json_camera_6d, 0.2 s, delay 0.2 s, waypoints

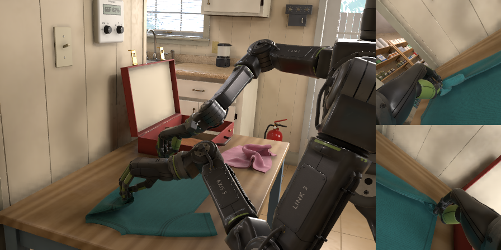R -71 111 1148, -22 92 33, -90 -33 30, 0, tips 13 56 117, 21 47 123, 3 58 127, -12 48 122, -28 50 110. L -144 170 894, -53 79 29, 83 55 2, 0, tips 20 -54 119, 23 -62 127, 5 -47 121, -12 -50 122, -27 -52 109. Base. Camera 461, 4 -96 -27
{"right": {"position": [-0.071, 0.111, 1.148], "rotation": [-0.380, 0.231, -0.896, -0.897, -0.327, 0.297], "gripper": 0.000, "thumb": [0.013, 0.056, 0.117], "index": [0.021, 0.047, 0.123], "middle": [0.003, 0.058, 0.127], "ring": [-0.012, 0.048, 0.122], "little": [-0.028, 0.050, 0.110]}, "left": {"position": [-0.144, 0.170, 0.894], "rotation": [0.146, -0.257, 0.955, 0.835, 0.550, 0.021], "gripper": 0.000, "thumb": [0.020, -0.054, 0.119], "index": [0.023, -0.062, 0.127], "middle": [0.005, -0.047, 0.121], "ring": [-0.012, -0.050, 0.122], "little": [-0.027, -0.052, 0.109]}, "base": [0.000, 0.000, 0.000]}

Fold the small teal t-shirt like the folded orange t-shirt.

{"right": {"position": [-0.071, 0.112, 1.148], "rotation": [-0.380, 0.233, -0.895, -0.896, -0.334, 0.294], "gripper": 0.000, "thumb": [0.020, 0.075, 0.105], "index": [0.019, 0.033, 0.116], "middle": [0.005, 0.043, 0.120], "ring": [-0.012, 0.049, 0.122], "little": [-0.028, 0.050, 0.110]}, "left": {"position": [-0.141, 0.173, 0.893], "rotation": [0.140, -0.257, 0.956, 0.836, 0.549, 0.025], "gripper": 0.000, "thumb": [0.020, -0.076, 0.104], "index": [0.019, -0.034, 0.115], "middle": [0.005, -0.045, 0.120], "ring": [-0.012, -0.050, 0.122], "little": [-0.027, -0.053, 0.109]}, "base": [0.000, 0.001, 0.000]}
